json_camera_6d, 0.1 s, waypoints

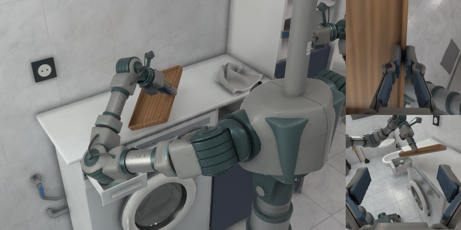R 388 -254 1397, -97 19 -14, -21 -46 86, 96. L -5 -83 1461, 60 29 75, 80 -20 -57, 6. Base. Camera 925, -1 -82 -57
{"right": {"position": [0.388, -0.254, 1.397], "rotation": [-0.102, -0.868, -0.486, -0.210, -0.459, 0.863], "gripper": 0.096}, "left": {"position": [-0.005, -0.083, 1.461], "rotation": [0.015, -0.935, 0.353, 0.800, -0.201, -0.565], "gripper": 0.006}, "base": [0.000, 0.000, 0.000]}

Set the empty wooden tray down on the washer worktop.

{"right": {"position": [0.388, -0.253, 1.396], "rotation": [-0.102, -0.867, -0.487, -0.210, -0.460, 0.863], "gripper": 0.096}, "left": {"position": [0.008, -0.069, 1.473], "rotation": [0.168, -0.912, 0.373, 0.813, -0.086, -0.576], "gripper": 0.000}, "base": [0.000, 0.000, 0.000]}
